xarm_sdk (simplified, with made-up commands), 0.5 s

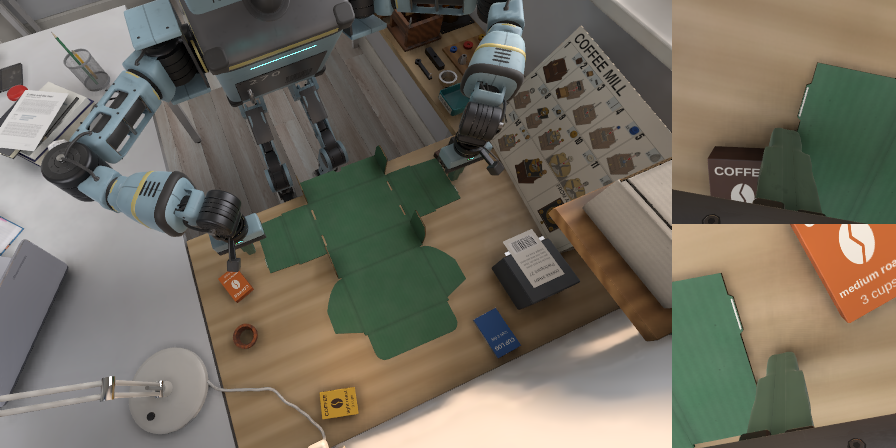R 523 -260 18, 0 0 -100, -3 -100 0, 0. L 559 300 18, 1 -1 -100, -3 -100 1, 0. Base. Camera 894 -137 816, -39 11 -91, 41 91 -6
right.set_servo_cartesian([523.0, -259.9, 18.2, -179.9, -0.2, -1.7])
right.set_gripper_position(0)
left.set_servo_cartesian([558.7, 299.8, 18.4, 179.2, -0.5, -1.8])
left.set_gripper_position(0)
base.move(0.0, 0.0, 0.0)

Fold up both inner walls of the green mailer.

right.set_servo_cartesian([522.8, -258.9, 18.1, -180.0, -0.4, -2.2])
right.set_gripper_position(3)
left.set_servo_cartesian([559.2, 300.5, 18.2, 179.3, -0.6, -1.7])
base.move(-0.1, 0.0, 0.0)
